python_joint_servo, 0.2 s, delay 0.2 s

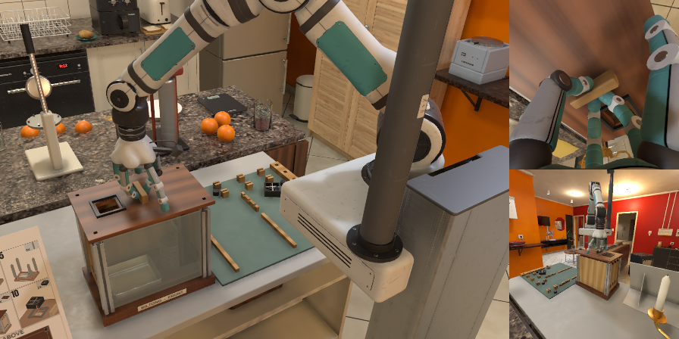R joints -44 39 94 0 46 -45, 476 398 295, 0 -1 -100, 2 100 -1, 11, tips 0 -15 145, 89 -29 145, 7 10 146, -7 10 145, -90 -29 145. Torso joints 985. Base. Camera -428 679 935, 70 -47 -53, -53 -84 5
arm.servo_j([-0.762, 0.688, 1.646, -0.001, 0.811, -0.789])
arm.gripper.move(0.011)
arm.move_thumb(0.000, -0.015, 0.145)
arm.move_index(0.089, -0.029, 0.145)
arm.move_middle(0.007, 0.010, 0.146)
arm.move_ring(-0.007, 0.010, 0.145)
arm.move_little(-0.090, -0.029, 0.145)
torso.move(0.985)
base.move(0.000, 0.000, 0.000)

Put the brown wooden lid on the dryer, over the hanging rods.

arm.servo_j([-0.763, 0.703, 1.648, -0.001, 0.794, -0.788])
arm.gripper.move(0.013)
arm.move_thumb(0.000, 0.015, 0.122)
arm.move_middle(0.006, -0.014, 0.132)
arm.move_ring(-0.007, -0.012, 0.133)
arm.move_little(-0.089, -0.029, 0.145)
